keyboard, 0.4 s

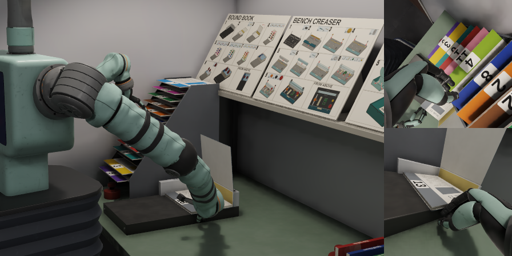R 29 661 1803, -32 81 48, 50 -29 82, 5, tips 13 30 105, 18 47 105, 3 48 105. L -169 377 2067, 75 53 39, 50 -85 19, 12, tips 13 -27 105, 18 -51 106, 4 -52 105. Base. Camera 1507, 0 20 98, 100 0 0

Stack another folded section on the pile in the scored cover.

R> z6 L> d4 r20 w61 k3 j1 x1
